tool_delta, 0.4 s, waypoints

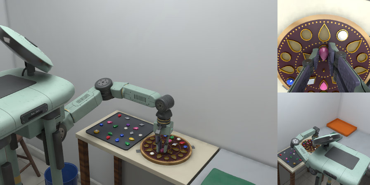R 131 869 1288, 0 100 -1, -91 0 42, 19. Base. Camera 913, 1 41 91, 100 -2 0

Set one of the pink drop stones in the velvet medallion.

R500500507500500500497
